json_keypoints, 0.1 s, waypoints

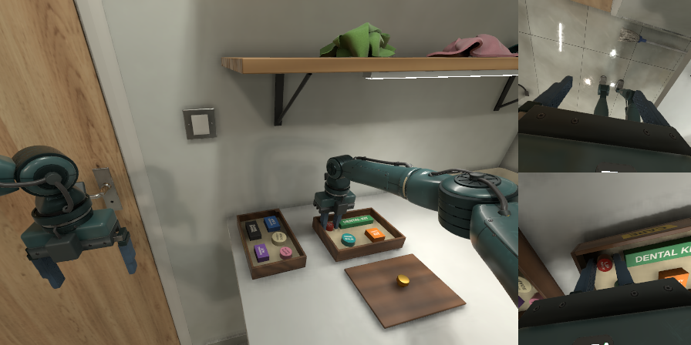R 598 -371 34, 1 0 -100, -1 -100 0, 32. L 457 202 162, -1 0 -100, 0 -100 0, 110. Base. Camera 118 -22 511, 86 -21 -46, -24 -97 0
{"right": {"points": [597.2, -371.5, 154.0, 598.2, -345.5, 34.0, 597.9, -397.3, 34.0]}, "left": {"points": [457.7, 202.1, 281.8, 456.7, 137.1, 161.8, 456.6, 267.1, 161.7]}, "base": [0.0, 0.0, 0.000]}

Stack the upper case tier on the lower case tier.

{"right": {"points": [593.4, -369.6, 193.5, 595.8, -344.0, 73.4, 595.5, -395.9, 73.6]}, "left": {"points": [456.4, 201.5, 282.5, 456.5, 136.4, 162.5, 456.4, 266.4, 162.4]}, "base": [0.5, 0.1, 0.001]}
